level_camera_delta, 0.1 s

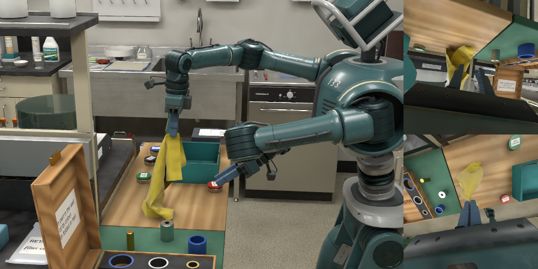R -80 498 1457, -8 100 -1, 9 2 100, 2. L 57 635 1425, -83 55 -6, 2 -7 -100, 32. Base. Camera 760, 0 33 94, 100 -1 0

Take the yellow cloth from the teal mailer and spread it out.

R500500500500500500498 L467493505488495504500 B500500500
